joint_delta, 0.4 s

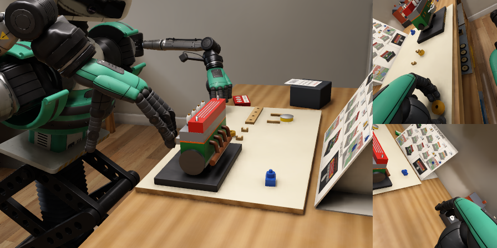R joints 128 93 -82 107 107 -83 -12, 458 -398 1027, 0 1 -100, 87 50 1, 96, tips 15 -12 123, 21 106 124, 4 106 125, -13 107 122, -28 104 102. L joints 114 116 -100 126 115 -67 -56, 352 372 828, 0 0 -100, -51 86 0, 36, tips 15 -21 124, 24 -72 125, 6 -72 125, -10 -40 66, -21 -39 60. Torso joints 141. Base. Camera 758 -907 1256, -35 87 -34, 93 36 -6

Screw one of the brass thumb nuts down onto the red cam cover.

R501500501500500499500500 L501503502500505497495489t500494500i500506500m500508500r500500500l500500500 B500500500
